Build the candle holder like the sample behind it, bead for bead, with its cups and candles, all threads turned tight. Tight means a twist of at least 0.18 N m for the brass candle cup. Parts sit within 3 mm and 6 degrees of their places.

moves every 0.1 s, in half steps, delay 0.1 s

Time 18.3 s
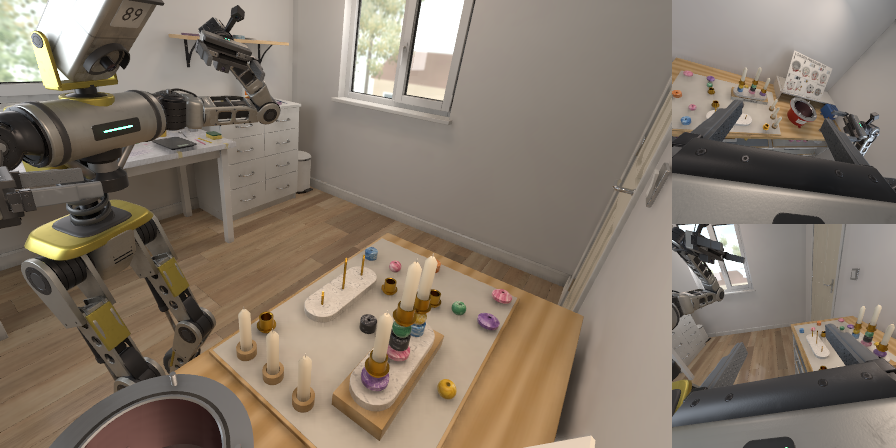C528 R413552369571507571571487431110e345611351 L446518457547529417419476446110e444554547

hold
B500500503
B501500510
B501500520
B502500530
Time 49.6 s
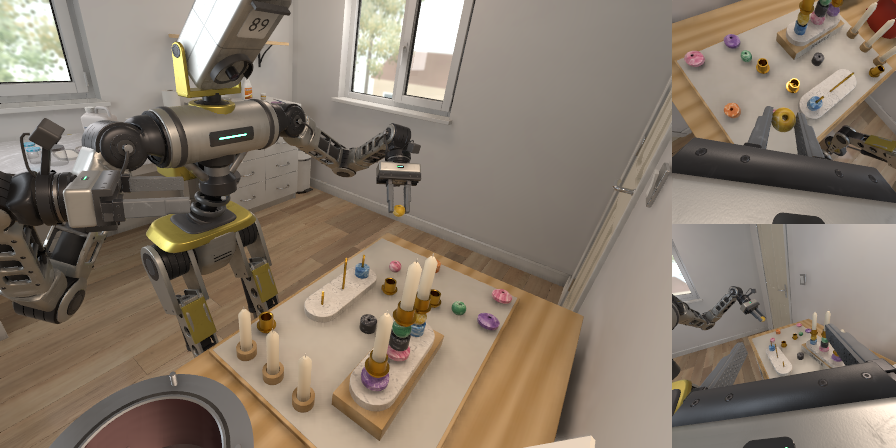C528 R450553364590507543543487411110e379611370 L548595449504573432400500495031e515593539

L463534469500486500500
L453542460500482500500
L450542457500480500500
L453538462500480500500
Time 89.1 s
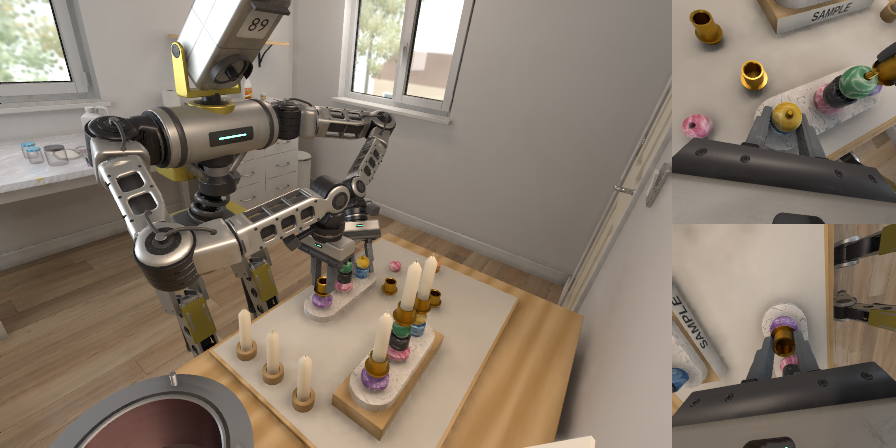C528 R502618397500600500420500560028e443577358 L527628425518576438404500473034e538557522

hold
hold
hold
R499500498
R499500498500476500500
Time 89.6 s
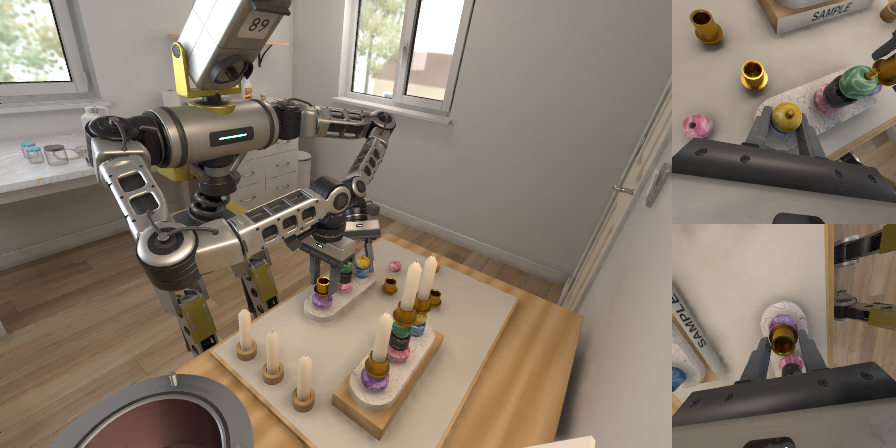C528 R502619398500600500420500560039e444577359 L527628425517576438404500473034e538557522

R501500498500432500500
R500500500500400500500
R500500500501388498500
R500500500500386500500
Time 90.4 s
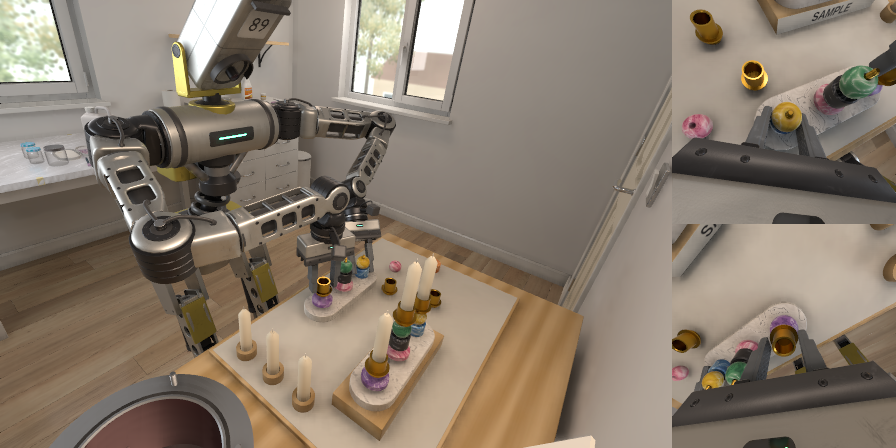C528 R502619398500600500418500442039e443571356 L527628425517576438404500473034e538557522

R500500500500388500500
R500500500500388500500
R500500500500386500500
R500500500500386500500
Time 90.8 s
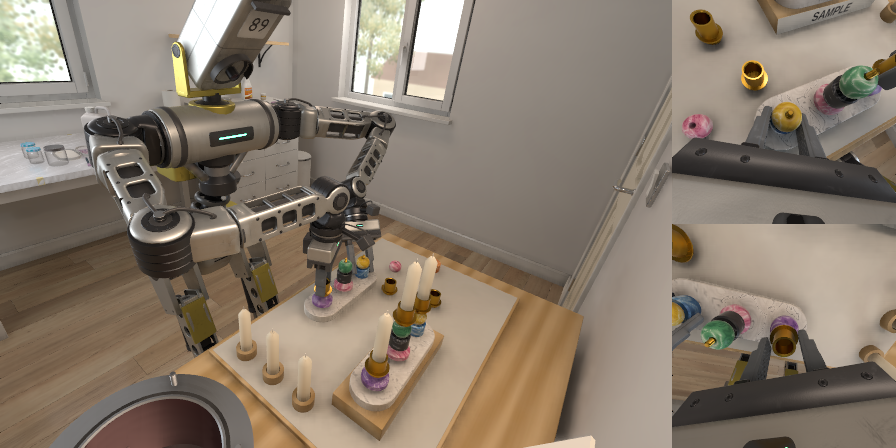C528 R502619398500600500488500401039e444568355 L527628425517576438404500473034e538557522

R500500500500388500500
R500500500500388500500
R500500500500388500500
R500500500500386500500
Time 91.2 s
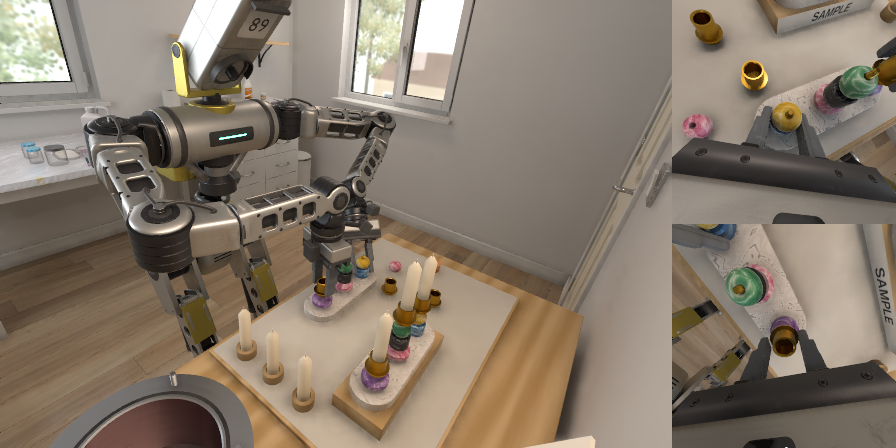C528 R502619398500600500565500424039e444565355 L527628425517576438404500473034e538557522

R500500500500386500500
R500500500500388500500
R500500500500388500500
R500500500499386502500
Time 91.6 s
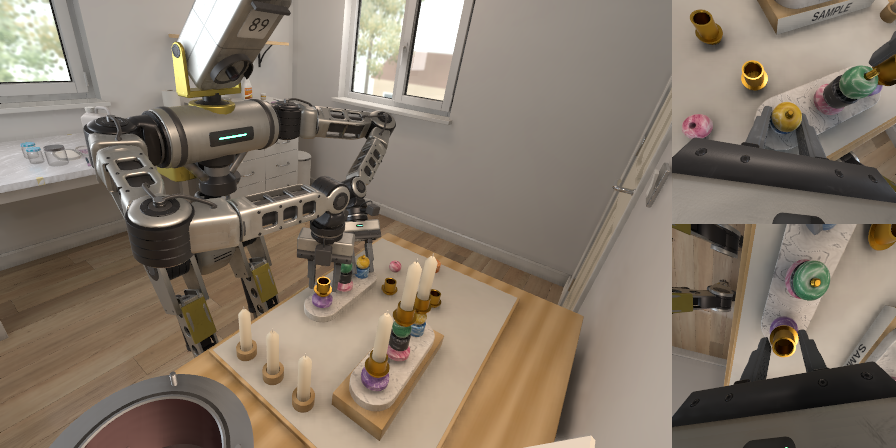C528 R502619398500600500600500498039e444563355 L527628425517576438404500473034e538557522

R500500500500386500500
R500498500500388500500
R501500498500388500500
R500500500500386500500
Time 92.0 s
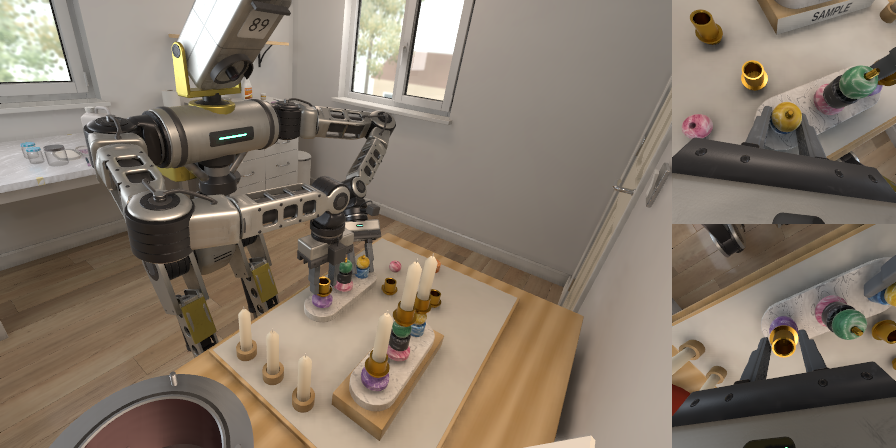C528 R502619397500600500569500573039e444561354 L527628425517576438404500473034e538557522

R500500500500386500500
R500500500500412500500
R500500500500458500500
R500500500500488500500
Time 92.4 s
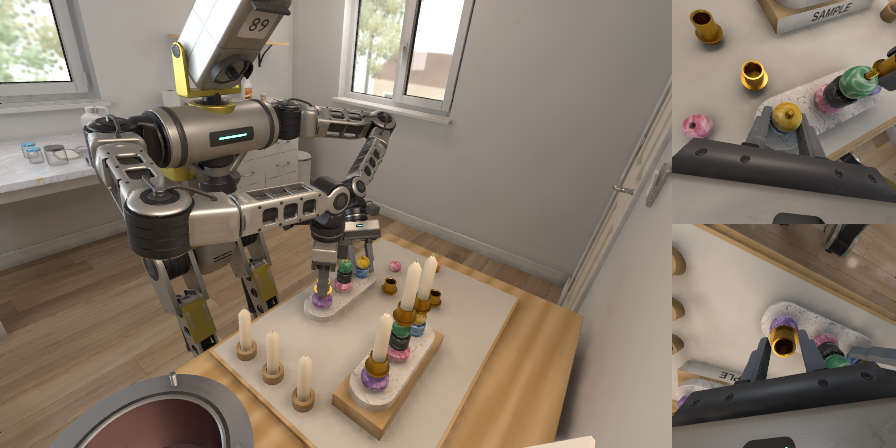C528 R502619397500600500499500600039e444560354 L527628425517576438404500473034e538557522

hold
R500500500500502500461
hold
hold
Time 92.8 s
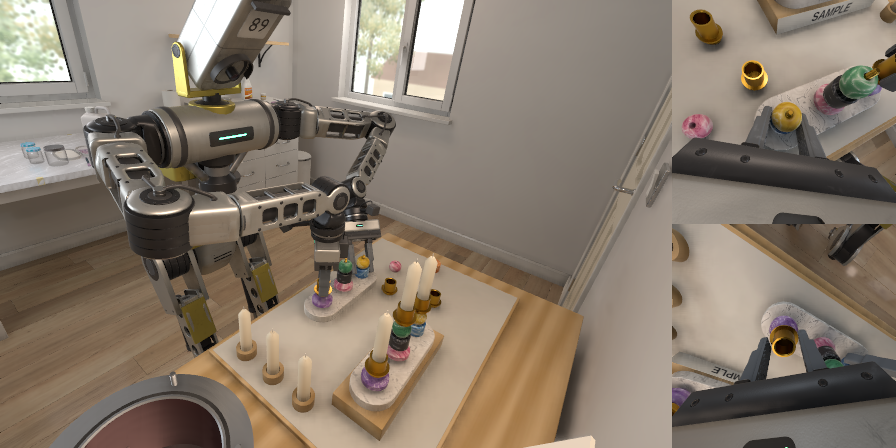C528 R502619397500600500494500600028e444560354 L527628425517576438404500473034e538557522

hold
R500500500500522500500
R500500500500564500500
R500500500500594500500
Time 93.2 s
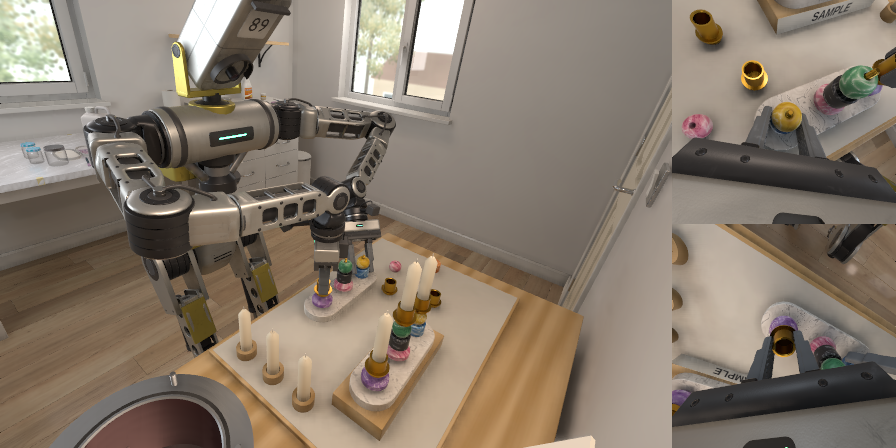C528 R502619397500600500500500600028e444560354 L527628425517576438404500473034e538557522

R500500500500604500500
R500500500500606500500
R500500500500606500500
R500500500500606500500
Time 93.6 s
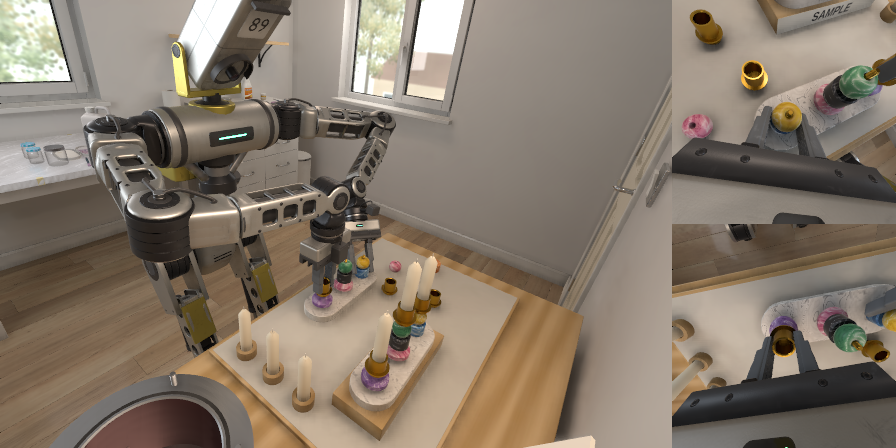C528 R502619398500600500567500574028e444561354 L527628425517576438404500473034e538557522

R500500500500606500500
R500500500500604500500
R500500500500604500500
R500500500500606500500
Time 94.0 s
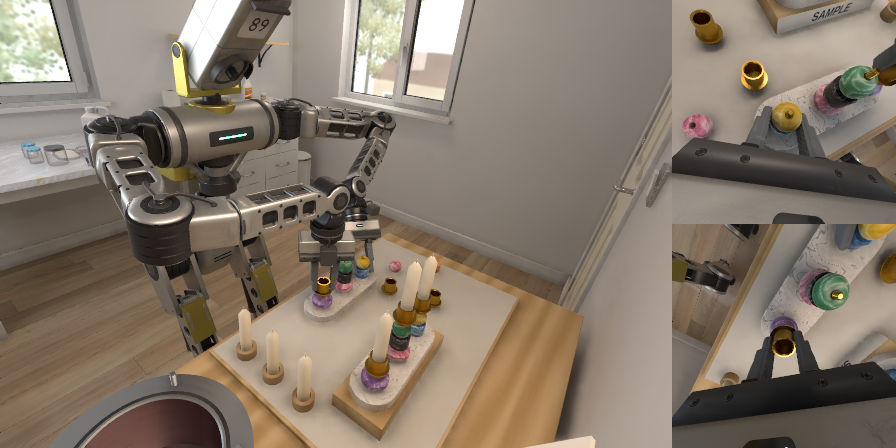C528 R502619398500600500600500506028e444563355 L527628425517576438404500473034e538557522

R500500500500606500500
R500500500500606500500
R500500500500606500500
R500500500500606500500
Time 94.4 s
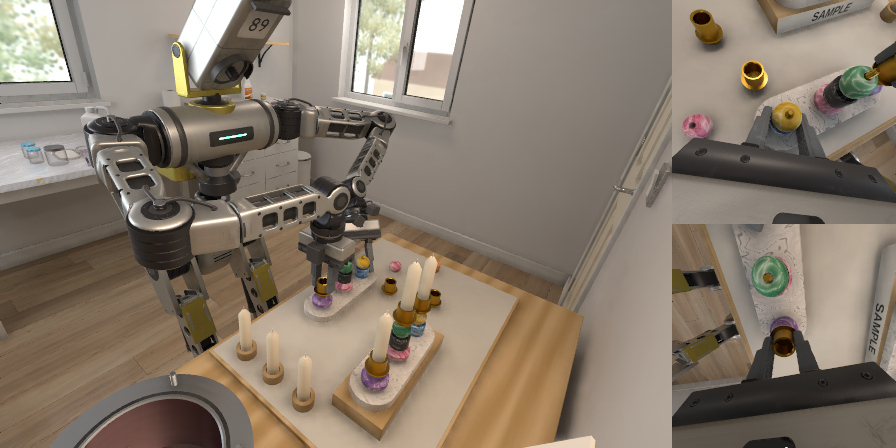C528 R502619398500600500575500434028e444565355 L527628425517576438404500473034e538557522

R500500500500606500500
R500500500500606500500
R500500500500604500500
R500498500500604500500
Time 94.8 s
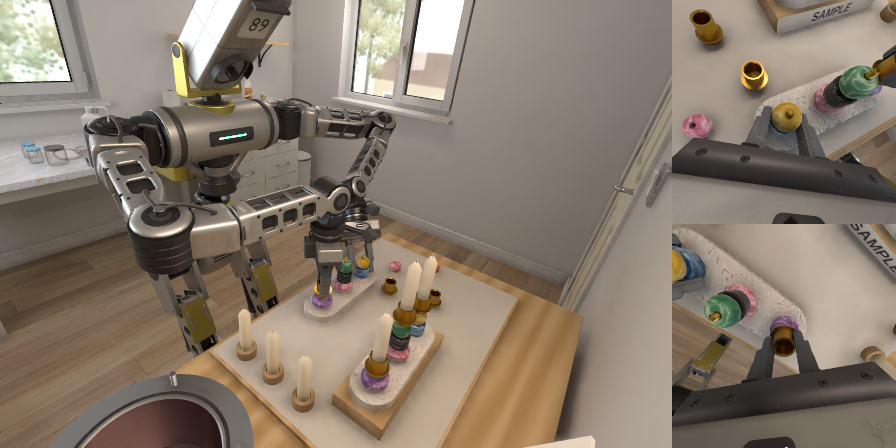C528 R502619397500600500507500400028e444567355 L527628425517576438404500473034e538557522

R500498500500606500500
R500498500500606500500
R500498500500606500500
R500498500500606500500
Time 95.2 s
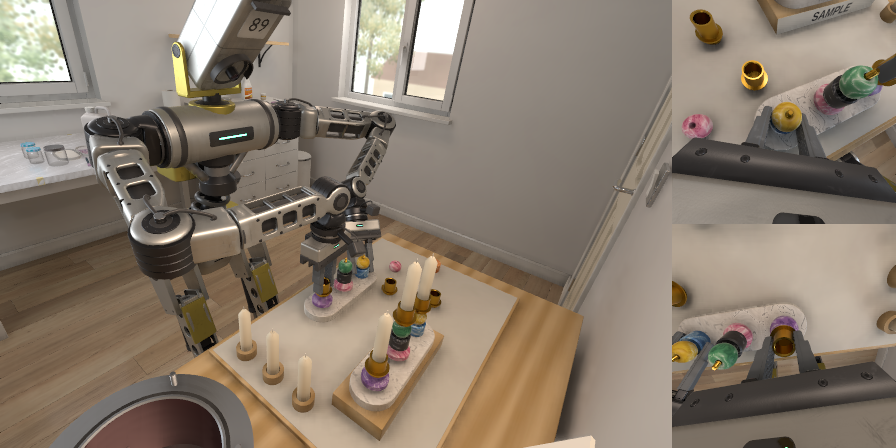C528 R502619397500600500435500424028e444569356 L527628425517576438404500473034e538557522

R500498500500606500500
R500498500500606500500
R500498500500606500500
R500498500500604500500e498522508
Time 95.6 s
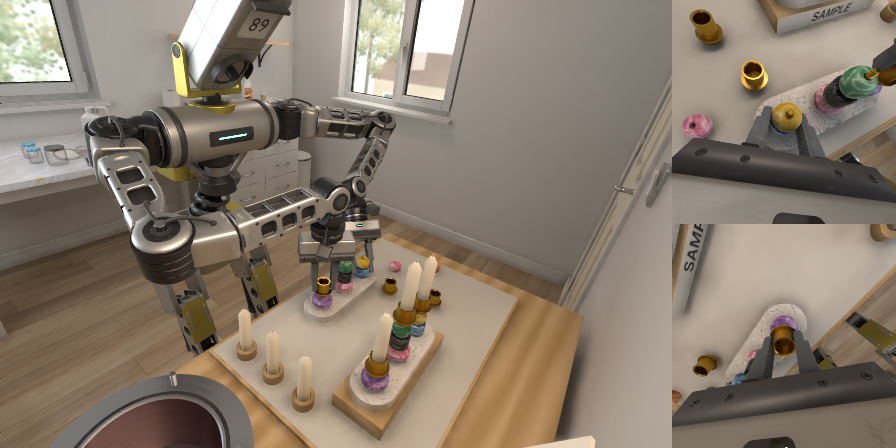C528 R502619397500600500400500492028e443572357 L527628425517576438404500473034e538557522

R500498500500604500500
R500498500500582500500
R500498500500542500500
hold
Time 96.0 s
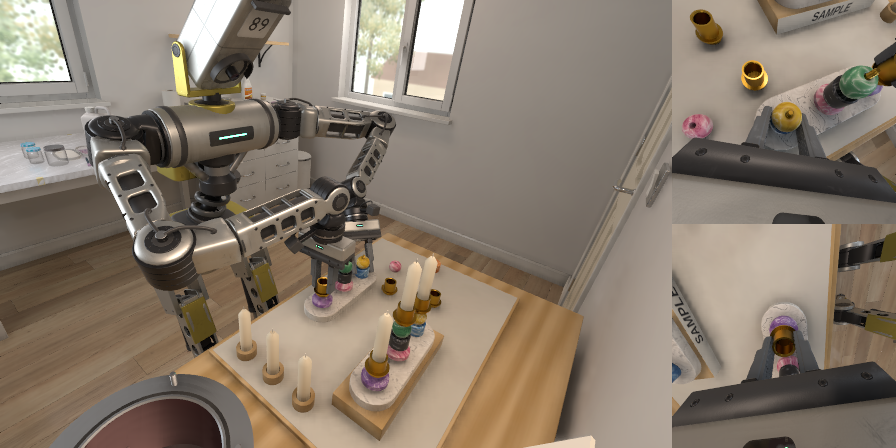C528 R502619397500600500419500559028e443576358 L527628425517576438404500473034e538557522

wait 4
R500496500
hold
hold
R500496500500500500511
hold
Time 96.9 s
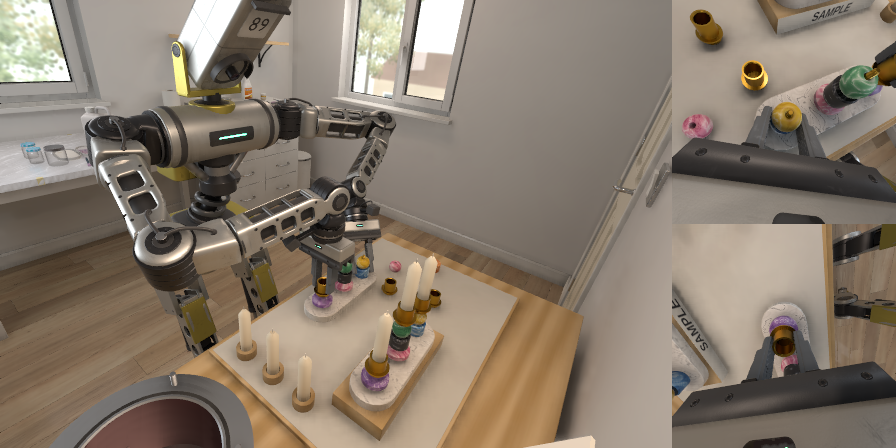C528 R502619397500600500422500563028e443577358 L527628425517576438404500473034e538557522

hold
hold
R499502502500476500500
R499502502500432500500
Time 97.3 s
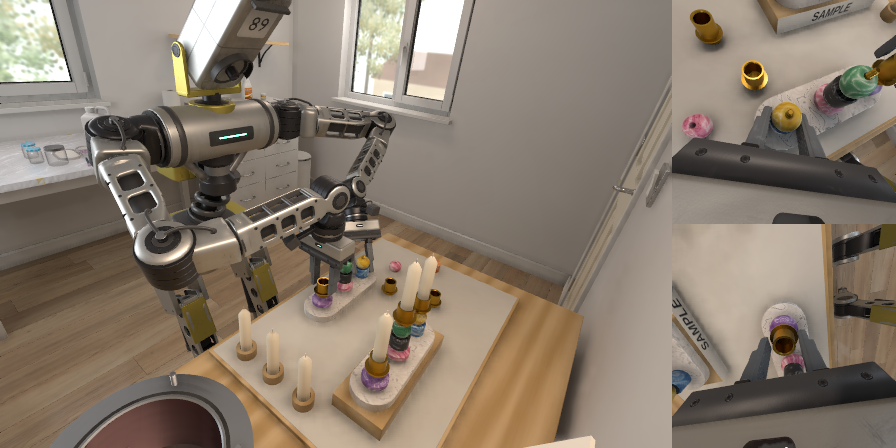C528 R502618397500600500422500563039e443576358 L527628425517576438404500473034e538557522

R500500500500400500500
R501500498500388500500
R500500500500388500500
R500500500500388500500
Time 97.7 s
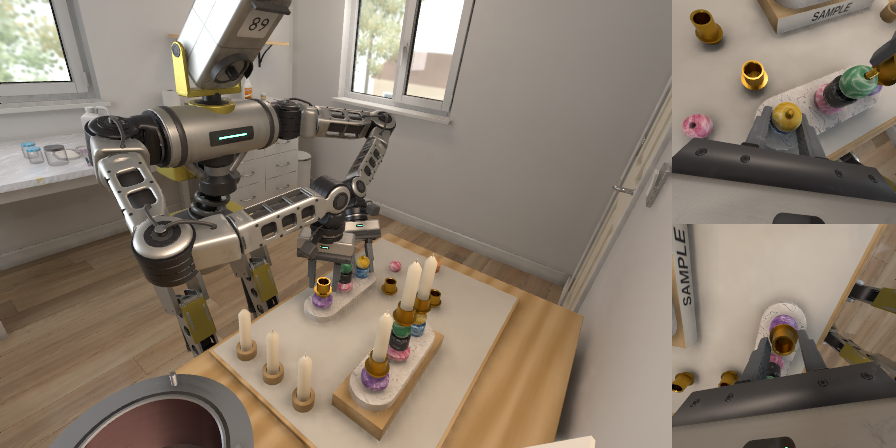C528 R502619398500600500400500504039e443573357 L527628425517576438404500473034e538557522

R500500500500388500500
R500500500500388500500
R498500499500388500500
R500500500500388500500
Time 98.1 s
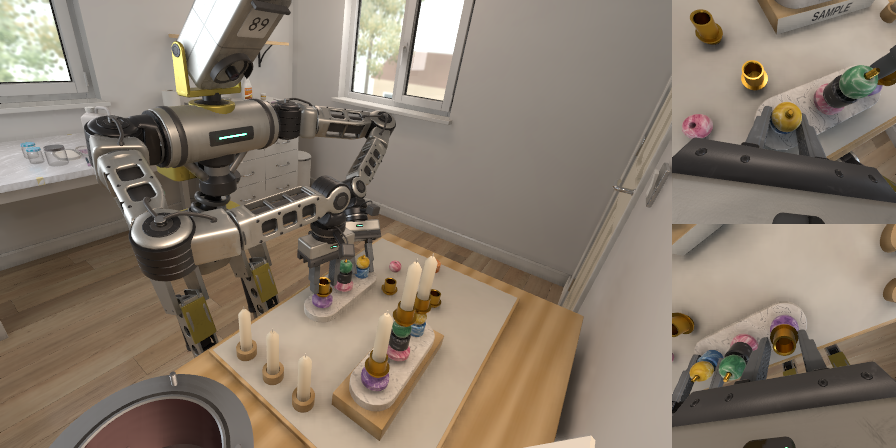C528 R502619398500600500429500429039e444570356 L527628425517576438404500473034e538557522

R500500500500388500500
R500500500500388500500
R501500498500388500500
R500500500500388500500
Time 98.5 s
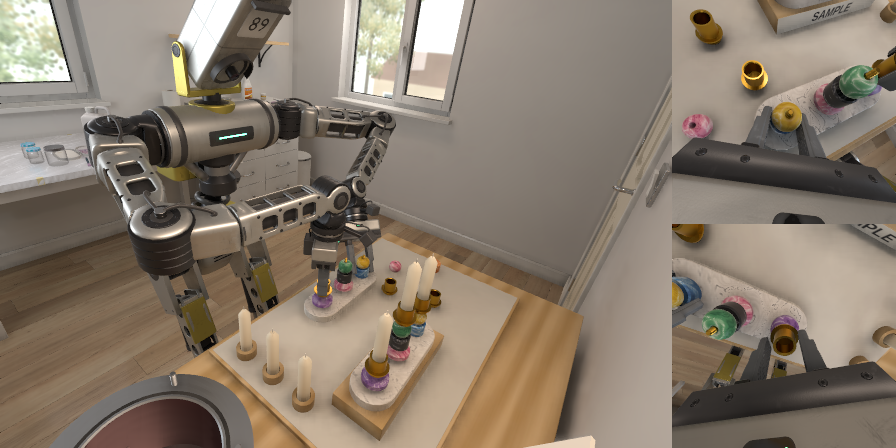C528 R502619398500600500504500400039e444567355 L527628425517576438404500473034e538557522

R500500500500388500500
R500498500502388501500
R500500500502388501500
R500500500500388500500
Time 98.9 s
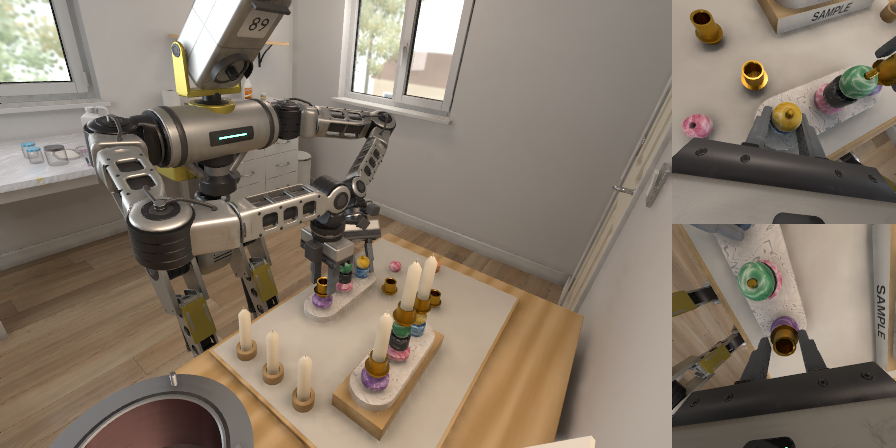C528 R502618398500600500577500436039e444564355 L527628425517576438404500473034e538557522

R500500500500388500500
R500500500500388500500
R500500500500388500500
R500500500500388500500
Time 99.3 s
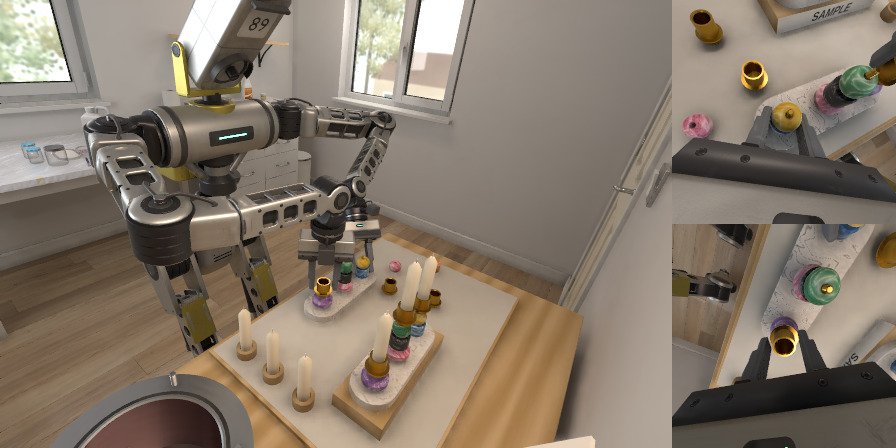C528 R502619398500600500599500513039e444562355 L527628425517576438404500473034e538557522

R500500500500388500500
R500500500500388500500
R500500500500388500500
R500500500500388500500
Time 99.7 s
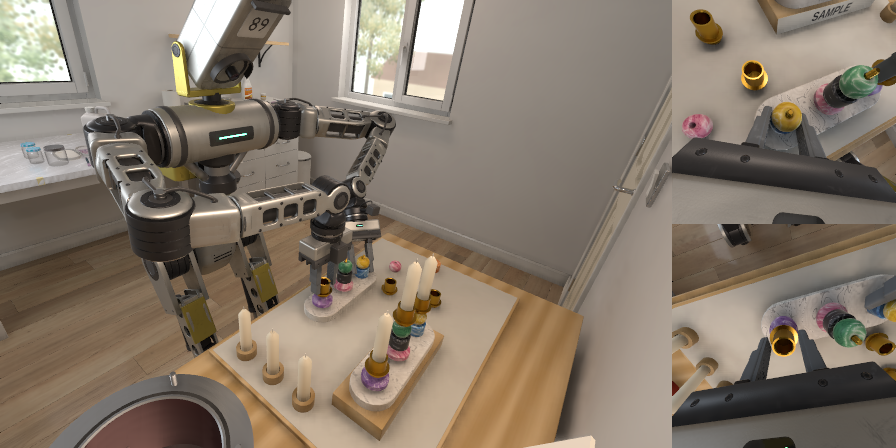C528 R502619398500600500558500582039e445561355 L527628425517576438404500473034e538557522

R500500500500386500500
R500500500500386500500
R500500500500412500500
R500500500500458500500
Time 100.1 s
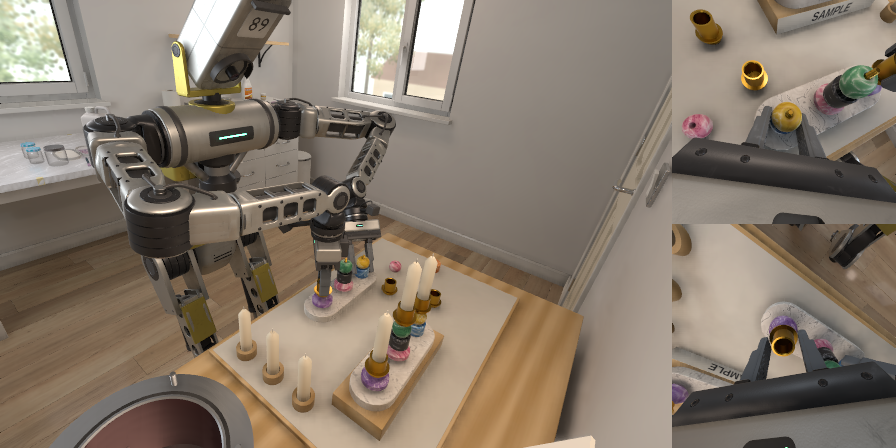C528 R502619398500600500478500598039e445559354 L527628425517576438404500473034e538557522

hold
hold
R500500500500500500461
hold
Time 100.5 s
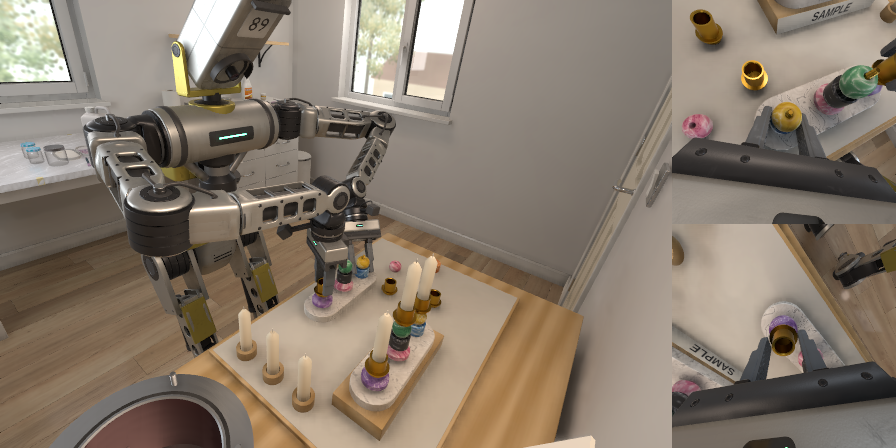C528 R502619398500600500460500592039e445559354 L527628425517576438404500473034e538557522

hold
hold
R500500500500524500500
R500500500500568500500
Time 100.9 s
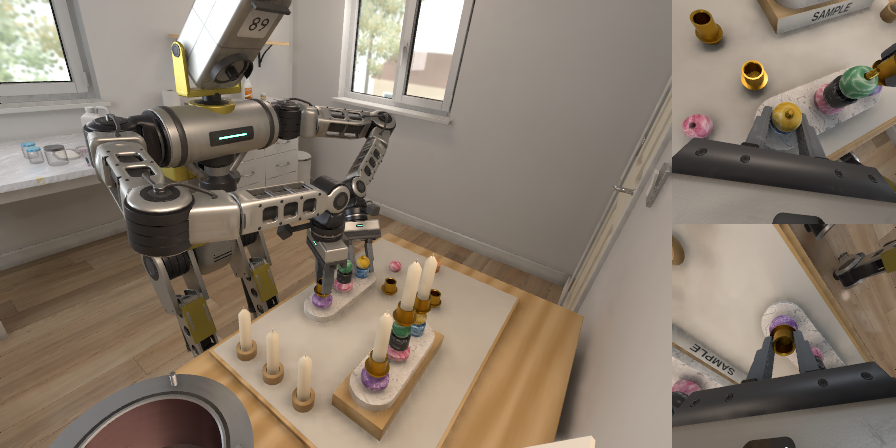C528 R502619398500600500460500592028e445559354 L527628425517576438404500473034e538557522

R500500500500600500500
R500500500500612500500
R500500500500612500500
R500500500500612500500
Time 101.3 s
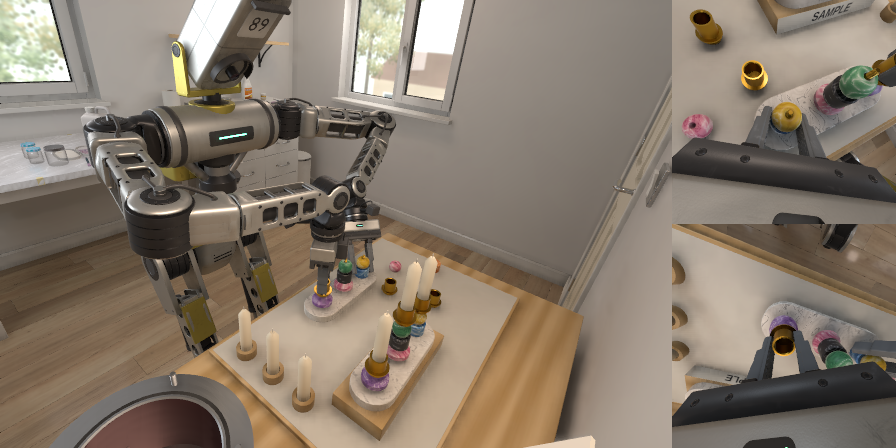C528 R502619397500600500522500597028e445560354 L527628425517576438404500473034e538557522

R500500500500612500500
R500500500500612500500
R500500500500612500500
R500500500500612500500
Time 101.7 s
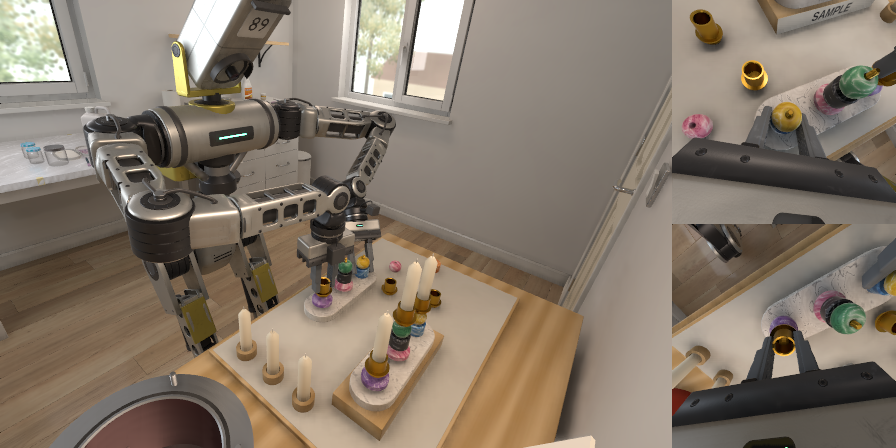C528 R502619397500600500587500550028e444561355 L527628425517576438404500473034e538557522

R500500500500612500500
R500500500500614500500
R500498500500614500500
R500498500500612500500
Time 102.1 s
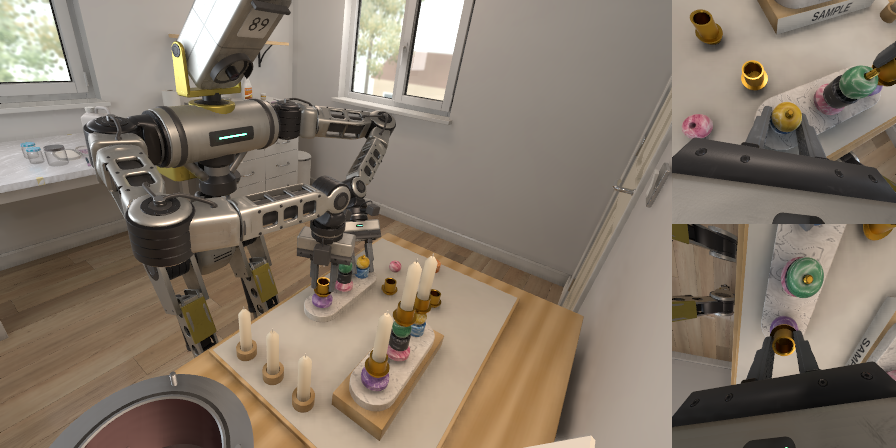C528 R502619397500600500595500469028e444563355 L527628425517576438404500473034e538557522

R500498500500612500500
R500498500500612500500
R500498500500612500500
R500498500500612500500
